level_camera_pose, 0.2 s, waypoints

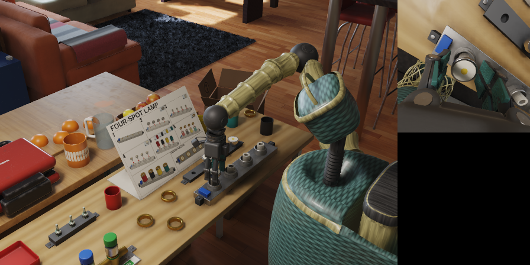R 51 1023 1337, 0 100 0, 38 0 92, 60. Base. Camera 1120, 0 54 84, 100 1 0
R513756584500600500538500592060 B500500500

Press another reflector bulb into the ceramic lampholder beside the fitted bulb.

R513750585500600500539499592059
